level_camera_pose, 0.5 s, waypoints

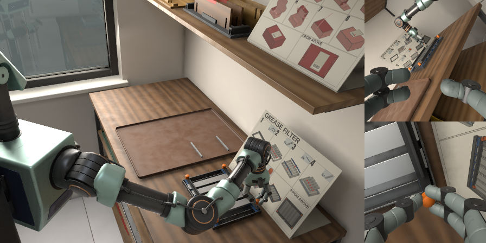R 296 906 904, 13 99 -1, 98 -13 15, 3, tips 0 -10 145, 12 8 146, -12 12 146. L -401 860 1070, 95 1 -31, -21 78 -59, 33, tips 0 26 129, 12 -24 130, -12 -24 130. Base. Camera 974, 1 53 85, 100 -2 0
R574727476513599499598487515003t500500500i500500500m500500500 L400715518595501469479578441033t500500500i500500500m500500500 B500500500

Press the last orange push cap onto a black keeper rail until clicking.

R574729477518598495597483516000t500511495i500494498m500487494
